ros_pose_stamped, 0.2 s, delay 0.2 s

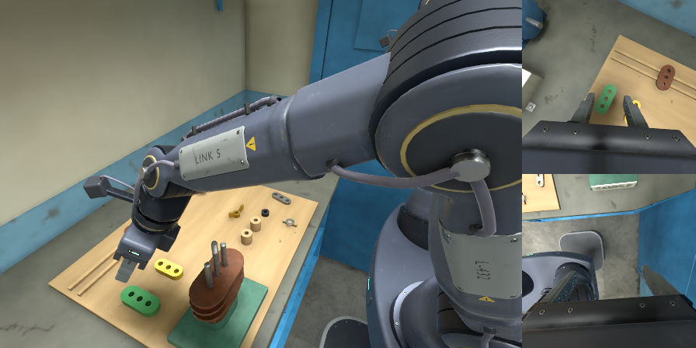R 199 -320 288, 0 0 -100, 0 -100 0, 110. L 579 312 136, 46 18 -87, 37 -93 0, 49. Base. Camera 250 502 534, 34 -76 -56, -91 -42 2
right_pose: {position: {x: 0.1990, y: -0.3203, z: 0.2885}, orientation: {x: -1.000, y: 0.000, z: 0.001, w: 0.000}}
right_gripper: {position: 0.1100}
left_pose: {position: {x: 0.5789, y: 0.3118, z: 0.1363}, orientation: {x: -0.950, y: -0.181, z: -0.251, w: 0.049}}
left_gripper: {position: 0.0487}
base: {forward: 0.0000, left: 0.0000, turn_left: 0.000}

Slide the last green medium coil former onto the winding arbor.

right_pose: {position: {x: 0.1989, y: -0.3203, z: 0.2885}, orientation: {x: -1.000, y: 0.000, z: 0.001, w: 0.000}}
left_pose: {position: {x: 0.5987, y: 0.3177, z: 0.0730}, orientation: {x: -0.965, y: -0.036, z: -0.258, w: 0.011}}
base: {forward: 0.0001, left: 0.0000, turn_left: 0.000}
